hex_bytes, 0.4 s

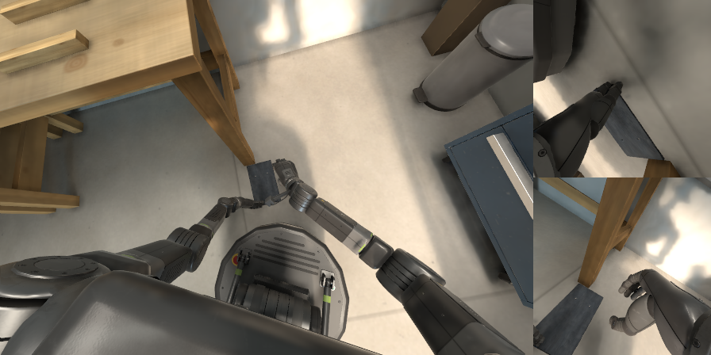R -39 733 179, -22 97 11, -28 -17 95, 46, tips 15 16 124, 21 78 125, 4 78 126, -12 78 122, -27 80 109. L -219 949 141, 8 60 80, -53 -65 54, 35, tips 56 -104 75, 26 -149 90, 4 -158 96, -18 -145 98, -39 -123 85. Base. Head 15 50. Camera 1011, -12 97 22, 99 12 0

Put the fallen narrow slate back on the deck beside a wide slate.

8008008008008008008348008008008008008008008008008008008008008008007E982C7DE800800800D5480080080080782482180183281F800800800800800800800800800800800
